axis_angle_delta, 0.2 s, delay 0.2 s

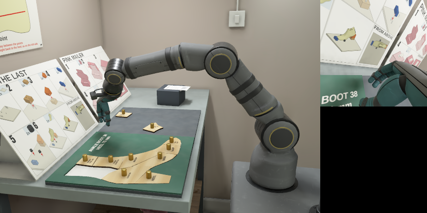R 614 -37 888, -1 0 -100, 72 -70 -1, 32, tips 13 17 105, 20 61 106, 6 61 105. Base. Camera 179 843 1244, 25 -92 -31, -97 -25 -3

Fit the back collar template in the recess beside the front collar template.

position: 1.3 -12.0 0.0; rotation: -0.05 -0.14 0.99 3.8; gripper: 3.2; thumb: 0.0 0.0 0.0; index: 0.0 0.0 0.0; middle: 0.0 0.0 0.0
base: 0.0 0.0 0.0
